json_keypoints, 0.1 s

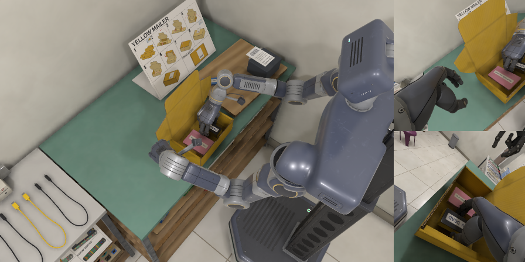R 480 -3 803, 0 0 -100, 0 100 0, 51, tips 15 13 124, 24 79 126, 6 79 125, -10 40 65, -22 39 59. L 473 268 962, 0 -21 -98, -96 26 -6, 36, tips 15 -21 124, 23 -72 125, 6 -72 125, -10 -40 66, -22 -40 59. Base. Camera 58 666 2039, 31 -43 -85, -81 -59 0
{"right": {"points": [480.2, -3.1, 922.6, 480.2, -38.3, 802.5, 480.2, 32.7, 802.7], "thumb": [15.4, 13.2, 123.8], "index": [23.6, 79.3, 125.5], "middle": [6.2, 79.2, 125.4], "ring": [-9.7, 39.9, 65.5], "little": [-21.7, 39.3, 59.3]}, "left": {"points": [473.0, 293.4, 1079.7, 446.4, 275.3, 960.8, 500.0, 260.7, 964.0], "thumb": [14.7, -21.4, 124.3], "index": [23.4, -71.9, 125.0], "middle": [6.4, -72.2, 124.9], "ring": [-9.8, -40.2, 66.2], "little": [-21.7, -39.6, 59.2]}, "base": [0.0, 0.0, 0.000]}

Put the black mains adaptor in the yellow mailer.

{"right": {"points": [478.1, -2.7, 938.5, 478.1, -45.3, 818.3, 478.0, 40.9, 818.6], "thumb": [15.4, 4.7, 124.3], "index": [23.6, 86.3, 125.5], "middle": [6.2, 88.8, 124.8], "ring": [-9.8, 40.0, 65.6], "little": [-21.5, 39.3, 59.3]}, "left": {"points": [472.6, 293.1, 1079.9, 446.2, 274.9, 961.0, 499.8, 260.4, 964.3], "thumb": [15.0, -22.3, 124.5], "index": [23.4, -71.3, 125.0], "middle": [6.3, -71.6, 124.9], "ring": [-9.8, -40.2, 66.3], "little": [-21.6, -39.6, 59.3]}, "base": [-0.2, 0.2, 0.000]}
